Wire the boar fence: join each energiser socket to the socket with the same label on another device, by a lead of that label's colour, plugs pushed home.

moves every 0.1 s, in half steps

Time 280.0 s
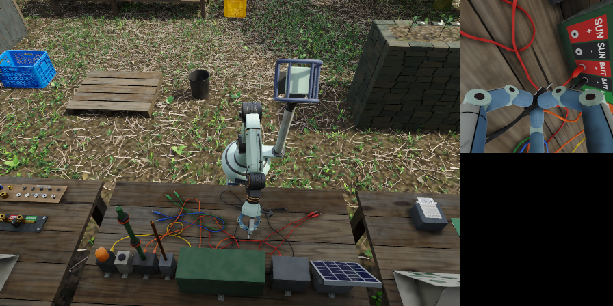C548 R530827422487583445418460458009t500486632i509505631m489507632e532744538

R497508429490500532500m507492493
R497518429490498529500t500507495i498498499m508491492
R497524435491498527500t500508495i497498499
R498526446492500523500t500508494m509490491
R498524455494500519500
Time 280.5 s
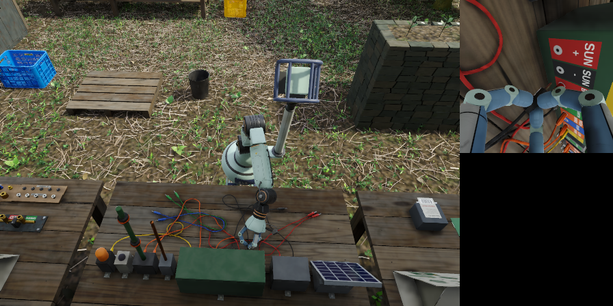C548 R529832404469573439431438462009t500486632i509505631m488507632e535751523

R499520466495500512500
R498516476497500506500t500506496i501500501m506493493
R497510489
Ri502500502m507492493
hold
hold
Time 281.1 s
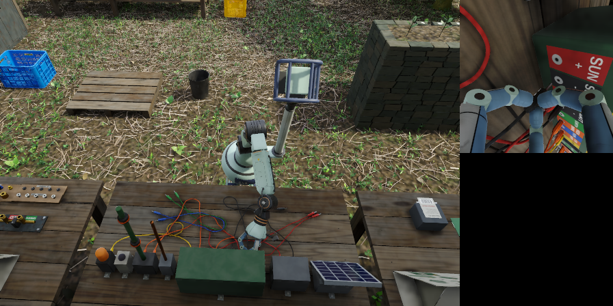C548 R529835400466570437434435463010t500486632i510505632m488507632e537755517

hold
hold
R500496497497498500500
R500494494496498502500
R500494494496498502500
hold
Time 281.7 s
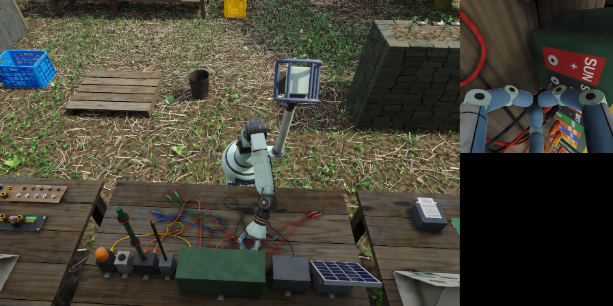C548 R529834399466568435435434464010t500486632i511505632m488507632e536755517

R500498497
hold
R500500500
hold
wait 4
R500500497
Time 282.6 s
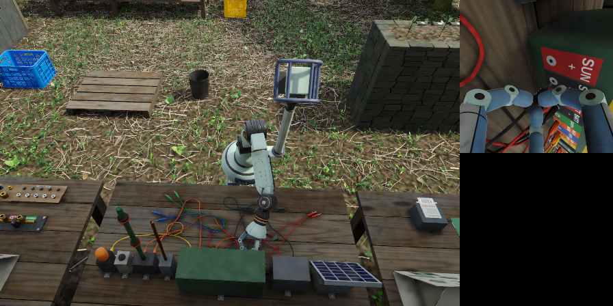C548 R529834399467568435435433464010t500486632i511505632m488507632e536755517

R500500492
R498502490
R497502492
R500500492
R501500490i499501500
